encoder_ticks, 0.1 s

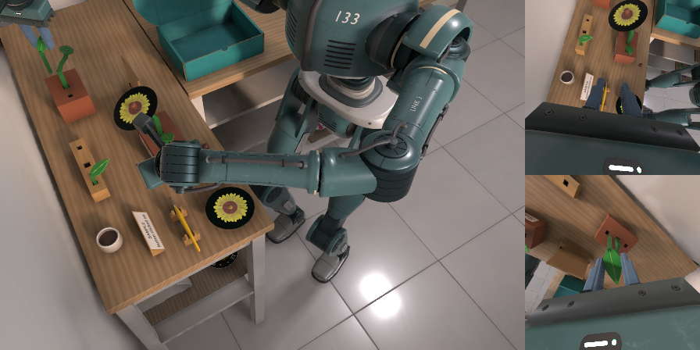R joints 92 65 -81 58 81 -102 -41, 483 -568 1047, -4 -6 -100, 56 -83 3, 29. L joints 97 18 -96 70 133 -66 118, 514 -45 1067, -18 -63 -76, -96 27 0, 30. Torso joints 421. Base. Camera 747 438 1755, -41 -39 -82, -69 72 0
3094,2786,1131,2712,2971,893,1577,29,3150,2257,954,2847,3560,1293,3386,30,421,0,0,2048

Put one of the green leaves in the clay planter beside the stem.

3111,2797,1135,2679,2956,887,1413,27,3150,2257,954,2847,3560,1293,3386,30,421,0,0,2048
